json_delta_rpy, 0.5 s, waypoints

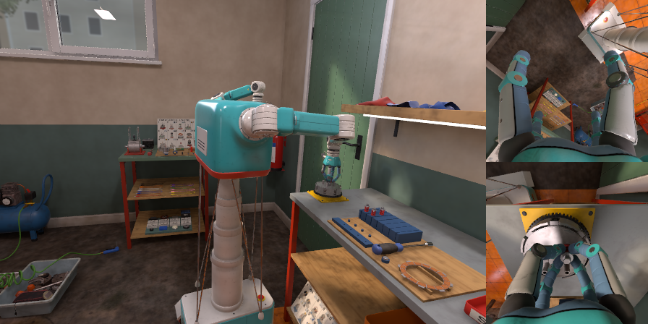R 523 -82 84, 0 0 -100, 60 -80 0, 12, tips 0 -12 122, 12 0 122, 0 13 123, -13 0 122. L 299 363 330, 0 0 -100, 0 -100 0, 126, tips 0 73 123, 73 0 123, 0 -73 123, -73 0 123. Base. Camera -366 -1096 482, 36 90 -24, 93 -36 3

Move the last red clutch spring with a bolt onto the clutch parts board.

{"right": {"position": {"x": 0.2, "y": -0.8, "z": 3.8}, "grip": 0.00, "thumb": {"thumb_x": 0.0, "thumb_y": 3.2, "thumb_z": -1.4}, "index": {"index_x": -4.8, "index_y": 0.0, "index_z": -2.0}, "middle": {"middle_x": 0.0, "middle_y": -5.2, "middle_z": -1.9}, "ring": {"ring_x": 4.4, "ring_y": 0.0, "ring_z": -1.6}}, "left": {"position": {"x": 0.1, "y": 0.0, "z": 0.0}}}
